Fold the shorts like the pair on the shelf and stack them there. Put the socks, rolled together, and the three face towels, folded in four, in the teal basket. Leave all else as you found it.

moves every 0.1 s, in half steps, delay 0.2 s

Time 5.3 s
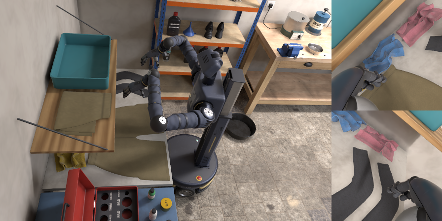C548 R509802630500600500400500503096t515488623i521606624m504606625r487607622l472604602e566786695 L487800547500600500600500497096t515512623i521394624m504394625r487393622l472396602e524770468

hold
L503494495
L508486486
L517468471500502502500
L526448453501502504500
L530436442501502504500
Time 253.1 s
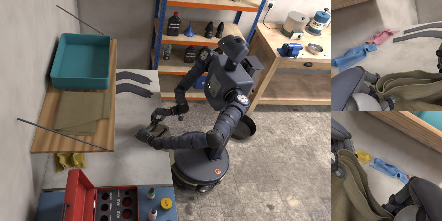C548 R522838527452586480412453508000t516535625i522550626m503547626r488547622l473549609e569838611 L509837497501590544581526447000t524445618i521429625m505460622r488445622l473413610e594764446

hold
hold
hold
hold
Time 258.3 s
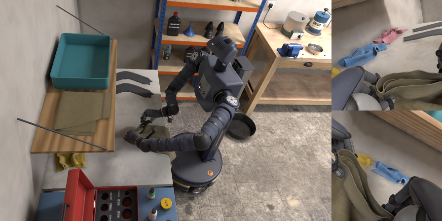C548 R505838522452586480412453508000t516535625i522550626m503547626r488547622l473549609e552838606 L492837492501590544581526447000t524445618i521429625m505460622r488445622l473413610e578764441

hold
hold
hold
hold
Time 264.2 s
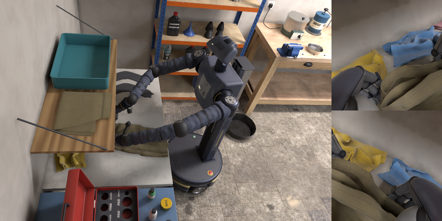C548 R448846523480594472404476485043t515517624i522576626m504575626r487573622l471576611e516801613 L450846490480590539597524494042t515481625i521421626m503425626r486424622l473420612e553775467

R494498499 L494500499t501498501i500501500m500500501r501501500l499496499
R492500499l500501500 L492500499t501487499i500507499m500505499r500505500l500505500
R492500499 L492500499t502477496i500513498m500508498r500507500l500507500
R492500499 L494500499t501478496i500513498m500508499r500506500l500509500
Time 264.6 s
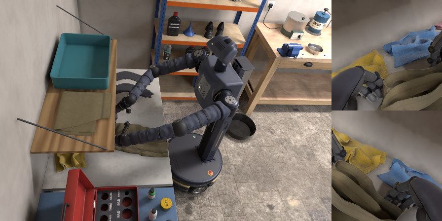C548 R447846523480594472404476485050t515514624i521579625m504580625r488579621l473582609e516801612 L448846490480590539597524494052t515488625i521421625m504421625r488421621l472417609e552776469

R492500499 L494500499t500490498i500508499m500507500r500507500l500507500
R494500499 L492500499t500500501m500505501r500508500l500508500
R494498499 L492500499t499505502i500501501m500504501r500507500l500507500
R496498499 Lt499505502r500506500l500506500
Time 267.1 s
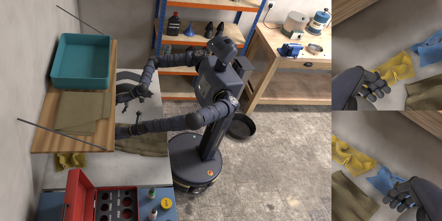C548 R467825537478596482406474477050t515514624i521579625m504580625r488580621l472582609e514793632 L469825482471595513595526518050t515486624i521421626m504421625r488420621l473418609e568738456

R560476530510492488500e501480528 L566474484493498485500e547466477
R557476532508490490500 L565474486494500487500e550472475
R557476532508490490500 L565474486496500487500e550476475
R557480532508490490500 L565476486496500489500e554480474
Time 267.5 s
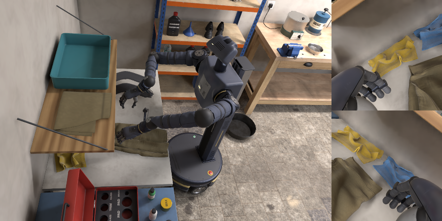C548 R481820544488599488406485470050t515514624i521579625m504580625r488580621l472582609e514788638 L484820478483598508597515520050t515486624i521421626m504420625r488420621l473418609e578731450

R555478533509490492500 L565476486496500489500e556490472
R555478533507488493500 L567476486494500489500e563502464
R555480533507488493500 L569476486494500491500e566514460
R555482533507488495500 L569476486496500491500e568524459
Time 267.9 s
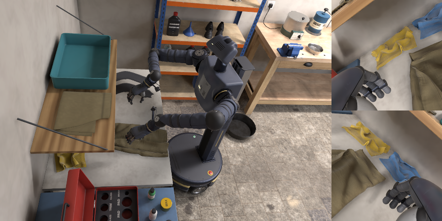C548 R493816551494600493408492462050t515514624i521579625m504580625r488580621l472582609e516785645 L498815475491599505598508520050t515486624i521421626m504420625r488420621l473418609e591729443

R552480531507488495500 L569476486496500491500e570532461
R553482533507486495500 L569478486497500492500e571540463
R550484532505486495500 L567480486497500492500e569544465
R537488524504490497500 L551484491e551536477
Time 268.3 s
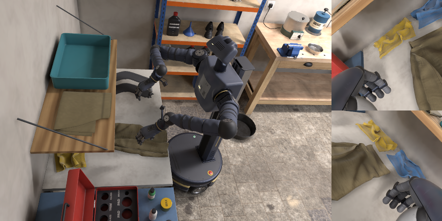C548 R505811558498600498411497454050t515514624i521579625m504580625r488580621l472582609e517782650 L514810471497600501598503520050t515486624i521421626m504420625r488420621l473418609e606736435

R523492516504494497500 L531490494499500496500e530520488
L512496498e513510496
R500500502
hold
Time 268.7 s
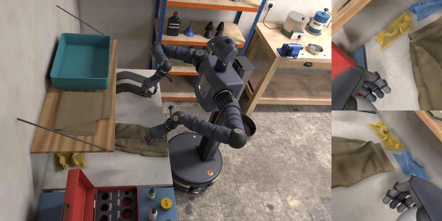C548 R512809563500600500415500448050t515514624i521579625m504580625r488580621l472582609e518780654 L523807469500600500598500520050t515486624i521421626m504420625r488420621l473418609e614741431

hold
B499500500
B491500500
B477500500
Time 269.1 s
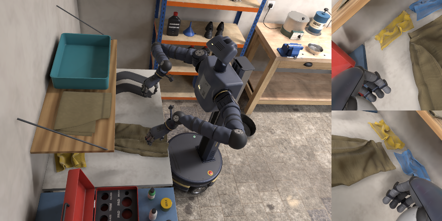C548 R512809563500600500415501448050t515514624i521579625m504580625r488580621l472582609e518780654 L523807469500600500598500520050t515486624i521421626m504420625r488420621l473418609e614741431

B462500500
B451500500
R511494504498500502500 B445500500
R504498501 B444500500
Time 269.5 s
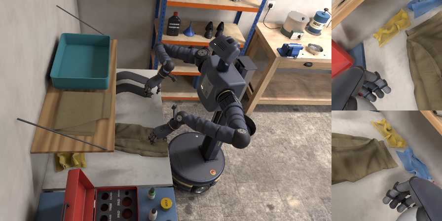C548 R522810566501600501415501448050t515514624i521579625m504580625r488580621l472582609e532780658 L533807473501600500598499520050t515486624i521421626m504420625r488420621l473418609e628741436

B450500501
L498502498 B461500501
B476500500
hold
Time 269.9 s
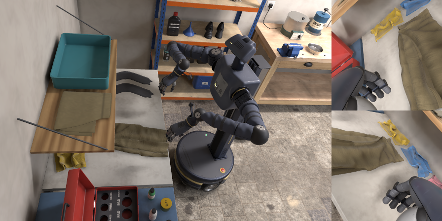C548 R545809573500600500415500448050t515514624i521579625m504580625r488580621l472582609e552781664 L556807479500600500598500520050t515486624i521421626m504420625r488420621l473418609e649742442

hold
hold
hold
hold
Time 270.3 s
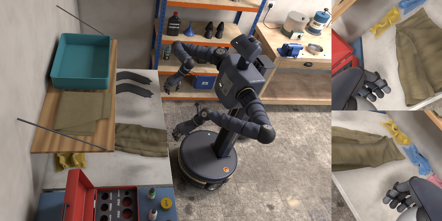C548 R548809574500600500415500448050t515514624i521579625m504580625r488580621l472582609e555781665 L559807480500600500598500520050t515486624i521421626m504420625r488420621l473418609e651742442

hold
hold
hold
R493502493t500505500i500494500m500494500r500495500l500495500 L494502503500506498500t500505500i500495500m500495500r500494500l500495500
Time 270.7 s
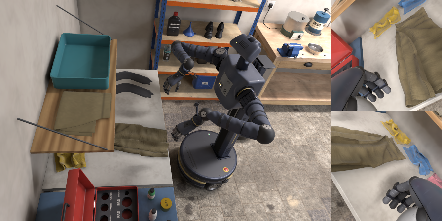C548 R549809574500600500415500448050t515514624i521579625m504580625r488580621l472582609e555781665 L560807480500600500598500520050t515486624i521421626m504420625r488420621l473418609e651742442

R487502484500498500500i500490500m500490500l500490500 L489502506500512498500t500514500i500486500m500486500r500486500l500487498e488506500
R476508470500496500500t500505500i500495500m500495500r500495500l500495500 L477504510497522496500t500514500i500486500m500486500r500486500e477516498
R464512458500494500500t500504500i500495500m500495500r500495500l500496500 L470510514497532492500l500492498e465520500
R457514455500494500500t500504500r500495500l500498500 L464512517497536492500e460518503
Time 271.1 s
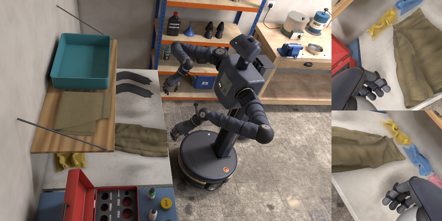C548 R547810572500600500415500447039t515518624i521572625m504573625r488575621l472575609e553781662 L558807481501600500599499514067t515494624i521412626m504412625r487411622l472409608e648743442

R457514455500494500500t500504500 L464512517497536492500e458516505
R462514456 L469512518497536492500
R464514458498496502500t501511498i500494499m500497499 L471512517497534492500
R464516460498494500500t500503499i500498500m500499500 L470514516499532494500
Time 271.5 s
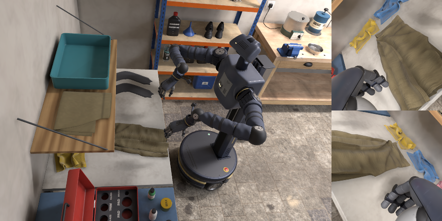C548 R538813562501600500418501443032t515523624i521569625m504570625r488570621l472572609e550783654 L551810485507600496599493488080t515501624i521406626m504406625r487405621l472404607e639746443

R464516460500496500500t500499500i500501500 L470516516499532494500
R467518461500496500500m500501501 L472516515497530494500
R467518461500496502500t500497501 L474516513497528494500
R469518465500496502500 L474516513497528494500
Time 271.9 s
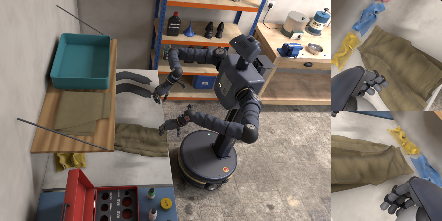C548 R530816553501600500420501441027t515526624i521568625m504569625r488570621l472572609e549785646 L544813488511599492593487465080t515501624i521406626m504406625r487405621l472404607e630747446

R471518465498496500500 L476518512497526494500
R472520467498496500500 L478518512497524494500
R472520468 L478518512499524496500
R472520468500496500500e497500472 L480520512499524496500
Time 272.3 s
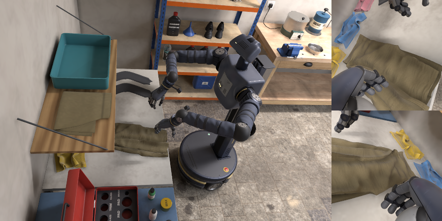C548 R523820545501600500421500438030t515524624i521569625m504569626r488570621l472572609e548787639 L539817490513598488583482448080t515501624i521406626m504406625r487405621l472404607e621750450

R474520470 L481520509497522496500
R477518472 L483520509497518496500
R477522474498498502500 L483520509499518496500
R477522474498496502500 L485520509499516496500e473510517
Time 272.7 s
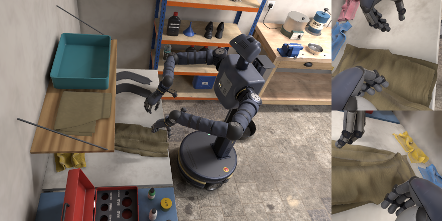C548 R518825539501600500423501436030t515524624i521569625m504569626r488570621l472572609e548787633 L535821492514598484573479434080t515501624i521406626m504406625r487405621l472404607e615753453

R479522473 L485522509497514496500
R481520475500498500500 L487522506498514498500
R482522479500498500500 L491524506500512498500
R484522479 L491522506500510498500
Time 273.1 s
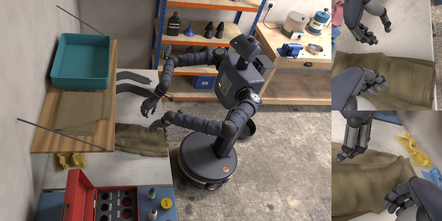C548 R513829533500600500424500435030t515524624i521569625m504569626r488570621l472572609e548789627 L531825494515597481564476427080t515501624i521406626m504406625r487405621l472404607e609756456

R486524480 L491522506500510498500
R487524482 L492522503500508498500
R487524482500498500500 L494524503498506498500
R487522484 L496524503
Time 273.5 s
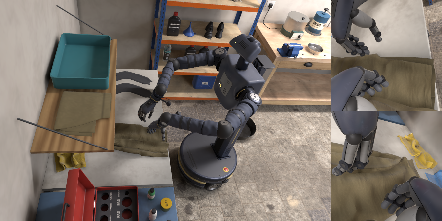C548 R509834528500600500425500434030t515524624i521569625m504569626r488570621l472572609e549791622 L530830495515597480557475422080t515501624i521406626m504406625r487405621l472404607e606760459

R489524486 L498524502500502500500
R492524487 L500524500
R492526487 L500524500
R492526487 L500528500e493508505
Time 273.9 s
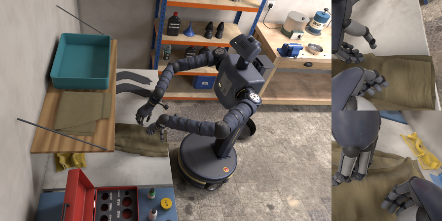C548 R507840525501600500425501433030t515524624i521569625m504569626r488570621l472572609e550793618 L529836496515597479555474421080t515501624i521406626m504406625r487405621l472404607e604763460

R492528489 L500530500
R494528491 L500530500
R495528493e506506489 L502530500
R497522494e505502495 L500522500
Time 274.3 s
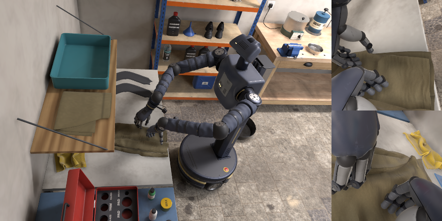C548 R505846522500600500425501433030t515524624i521569625m504569626r488570621l472572609e551795614 L529842496515597479555474421080t515501624i521406626m504406625r487405621l472404607e603765460

R500514498 L500514500
hold
R500502500 L500502502
hold
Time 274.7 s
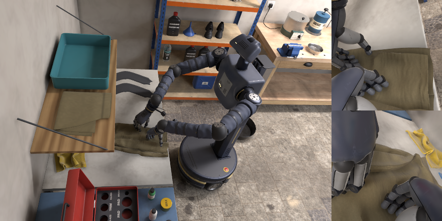C548 R504850521500600500425500433030t515524624i521569625m504569626r488570621l472572609e552796613 L529846496515597479555474421080t515501624i521406626m504406625r487405621l472404607e603767461

hold
Lm500499500
R500502500
hold
R502504500
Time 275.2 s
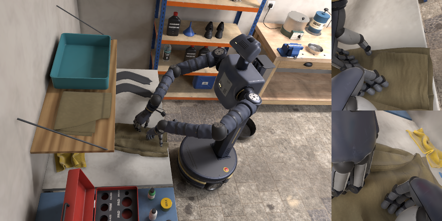C548 R504850521500600500425500433030t515524624i521569625m504569626r488570621l472572609e552796613 L529846496515597479555474421080t515501624i521406626m504406625r487405621l472404607e603767461

R500504500
R500504500 Lm500498500
hold
hold
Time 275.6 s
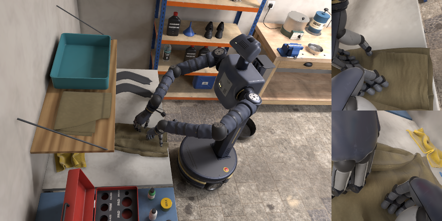C548 R504851521500600500425500433030t515524624i521569625m504569625r488570621l472572609e552796612 L529846496515597479555474421080t515501624i521406626m504406625r487405621l472404607e603767461

R500504502m500501500 L501500494
L502500487
R500504500 L502500479
L503500471
Ri500500501 L504500465m500501500
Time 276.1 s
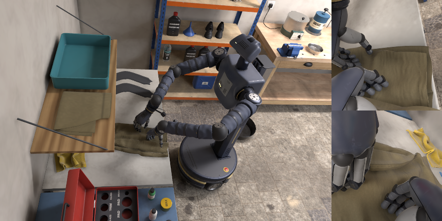C548 R504851521500600500425500433030t515524624i521569625m504569625r488570621l472572609e552796613 L529846493515597479555474421081t515501624i521406626m504404625r487405621l472404607e604767460

R500506500 L503500463
L504500465500502500500
L502500465
R500506502t499500500 L502500465m500502500
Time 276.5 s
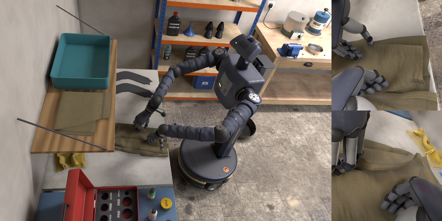C548 R504851521500600500425500433030t515524625i521569626m504569625r488570621l472572609e552796612 L530846486514597479555474420081t515501624i521406626m504405625r488405621l472404607e606768458

L502500465m500501500
Ri500501500 L502500465e505498495
Rm501501500 L502500465e505496495
Ri500501499 L500500467
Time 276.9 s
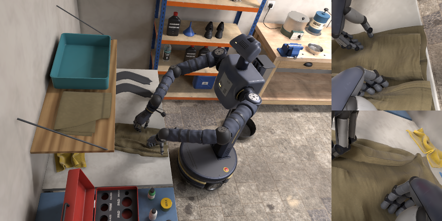C548 R504851521500600500425500433030t515524624i521569626m504569625r488570621l472572609e552796613 L531846479515597479554474420080t515501624i521406626m504406625r488405621l472404607e608769456

L502500465
Rm500501501 L500500465
R500504500 L502502465
L502502465r500501500
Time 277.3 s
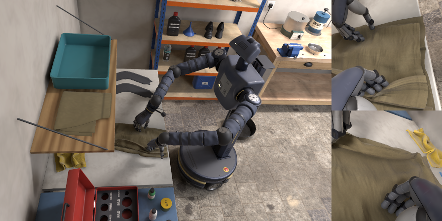C548 R504851521500600500425500433030t515524624i521570625m505569625r488570621l472572609e552797613 L531845471514597479554475420080t515501624i521406626m504406625r488405621l472404607e609770455

R500506500 L500502465
Ri501500501 L500502467
L500502467
Rt500500499 L500504465
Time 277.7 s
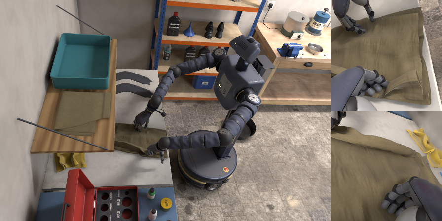C548 R504851521500600500425500434030t515524624i521570625m504569625r488570621l472572609e552797613 L531846464514597479555475420080t515501624i521406626m504406625r488405621l472404607e610771455

Rm499501500 L500506465e497500505
L500506465
L500504465
Rt500500501 L500506465
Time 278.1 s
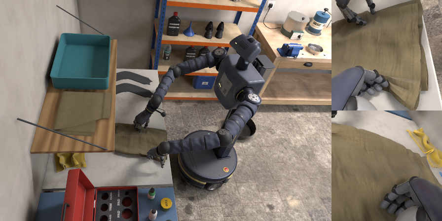C548 R504851521500600500425500434030t515524624i522569626m504569625r488570621l472572609e552796612 L531846457514597479555475420080t515501624i521406626m504406625r488405621l472404607e609772455

Rt500499501i500498500r500497500l500497500 L497502462
Rt501504500i499496499m500499500r500493500l500493500 L499502460
Rt501508499i499494499m500497500l500493500 L499500460
Rt501506499i500495499r500495500 L500500464
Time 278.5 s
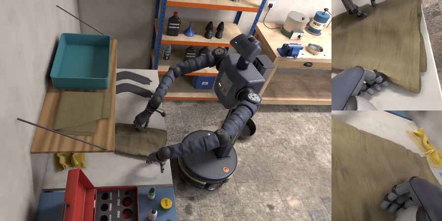C548 R504851521500600500425500433029t515524624i521568626m504569625r488567621l472569609e552796612 L532847449515597479554474420080t515501624i521406626m504406625r488405621l472404607e608774457

R500506502t500503500l500497500 L500500467
Rr500498500l500497500 L502498475
Rt500499500r500498500 L503492481500496502500
R500506502m500499500r500498500 L506474487505490503500
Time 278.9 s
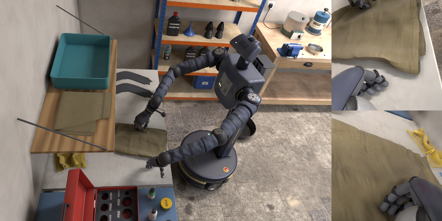C548 R504851521500600500425500433022t515529624i521565625m504567625r488562621l472564609e552796612 L532847442515597479555475420080t515501624i521406626m504406625r488405621l472404607e605776460

Ri500499500 L512452490509486506500
Rt500499500 L517430491512480512500e564460448
L519420493515476514500e572456448
L517434495514480510500
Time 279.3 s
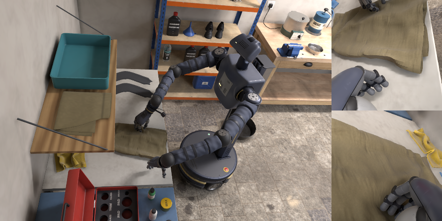C548 R504851521500600500425500433022t515528624i521564625m504566625r488560621l472562609e552796612 L534838439511598486564482425080t515501624i521406626m504406625r488405621l472404607e613771453

Rt500499500 L512458498509486506500
L504482499
hold
R500508502t500499501
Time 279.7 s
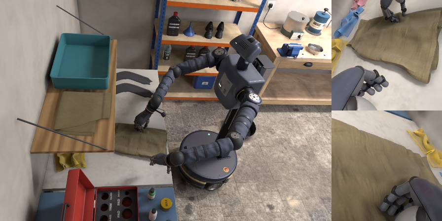C548 R504851521500600500425500433022t515528624i521564625m504566625r488560621l472562609e552797612 L537828439507600494572491432080t515501624i521406626m504406625r488405621l472404607e622767447

hold
hold
Rr500499500l500499500
hold
L498502500
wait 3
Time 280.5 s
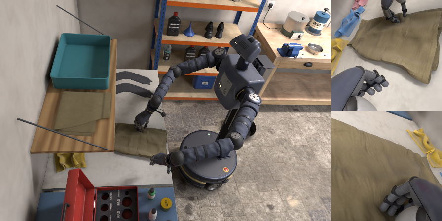C548 R504851521500600500425500433022t515528624i521564625m504566625r488559621l472561609e552797612 L536828439507600494572491431080t515501624i521406626m504406625r488405621l472404607e622767447

L492500514502494502500t500490500i500507500m500509500r500509500l500507503
L485502531504488501500t500487500i500511500m500512500r500512500l500511502
L475506555505478503500t500487500i500511500m500512500r500512500l500511502
L467510577507468503500t500488500i500511500m500512500r500512500l500512500
Re502502502 L465512586507466503500t500489500i500511500m500512500r500511500l500511500e500486500
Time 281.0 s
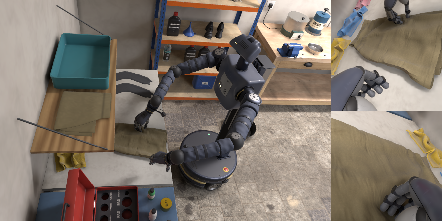C548 R504851521500600500425500433022t515528624i521564625m504566625r488559621l472561609e552797612 L534828444506600496576492436062t515491624i521414626m504415625r488415621l472413609e623767447

L464514582507468503500t500499500i500501500m500501500r500505500l500504500e493482505
L467514575507470505500t501488498i500507499m500503499r500504500l500504500
L471518566505472503500t500498500i500505500m500503500
L474520558505478503500t500497500i500505500
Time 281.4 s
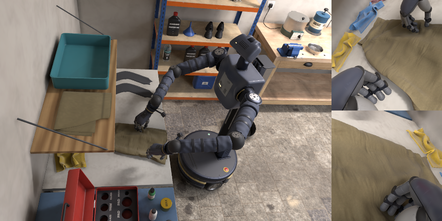C548 R504851521500600500425500433022t515528624i521564625m504566625r488559621l472561609e552796612 L527831461504600502590497456044t515482624i521423626m504424625r488425621l472423609e622764447

L477520551505482503500t500494499i500504499m500502500
L481522540502486502500t501480495i500510498m500505499
L483522531500490502500t499501500i500499500m500500501e478492514
L486524525498492502500t499507502i500497501m500499501e476494514
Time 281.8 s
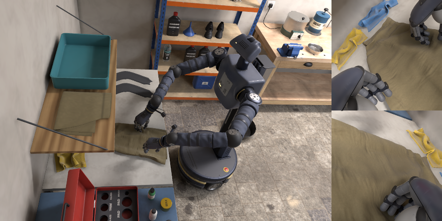C548 R504851521500600500425500433022t515528624i521564625m504566625r488559621l472561609e552796612 L521835473502600505596500470031t516475623i521429625m504428625r488427621l472426609e617763450

L487528521e478500514
L489532518498496500500
L490534514496496501500
L492536512496498501500
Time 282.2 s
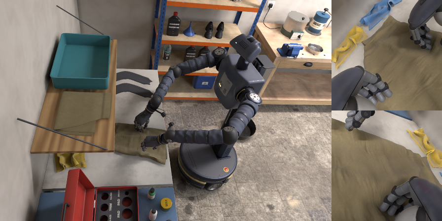C548 R504851521500600500425500433022t515528624i521564625m504566625r488559621l472561609e552796612 L518840478500600505597501475034t515477624i521428625m504428626r488427621l472426609e612763453

L494536509494498501500
L497530505
L498518502
L500510500498500500500
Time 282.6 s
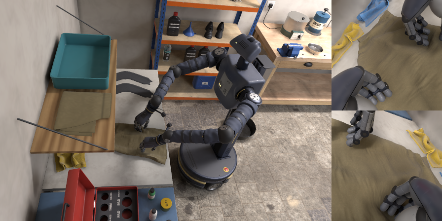C548 R504851521500600500425500433022t515528624i521564625m504566625r488559621l472561609e552796612 L517848481500600501597500477034t515478625i521428625m504428626r488427621l472426609e609764456

hold
hold
hold
hold
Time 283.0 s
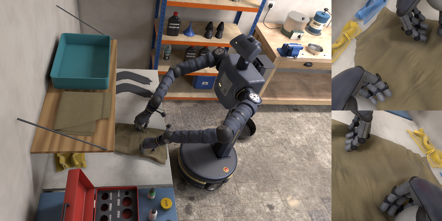C548 R504851521500600500425500433022t515528624i521564625m504566625r488559621l472561609e552796612 L517850481499600500597501477034t515478625i521428625m504428626r488427621l472426609e608765456

L498502498
L498506498
L500508500
L500506500
L500508500
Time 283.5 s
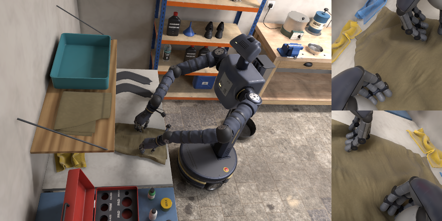C548 R504851521500600500425500433022t515528624i521564625m504566625r488559621l472561609e552796612 L517850481499600500597501477034t515478625i521428625m504428626r488427621l472426609e608765456

L500508500t500501500
L500508500
hold
Lm500500499
Li500499500
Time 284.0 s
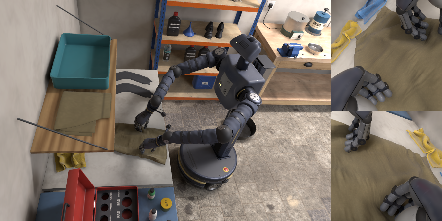C548 R504851521500600500425500433022t515528624i521564625m504566625r488559621l472561609e552796612 L517851481499600500597501477035t515478625i521429625m504428625r488427621l472426609e608766456

hold
R503508504 L502508502
R505508505 L507508505t501500499
R510508510500498500500 L514508508500498498500m500500501
R515508514 L521508513i500499500
R517508515502496498500 L525508516502496498500
